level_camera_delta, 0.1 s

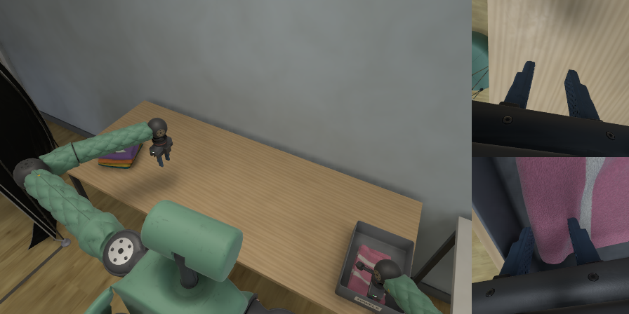R 553 1273 532, 4 100 7, 48 -8 87, 42. L -336 1091 1086, 0 100 0, 48 0 87, 38. Base. Camera 1332, 1 70 72, 100 -1 0

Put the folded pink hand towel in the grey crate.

R499475500498500501500 L500500500 B500500500
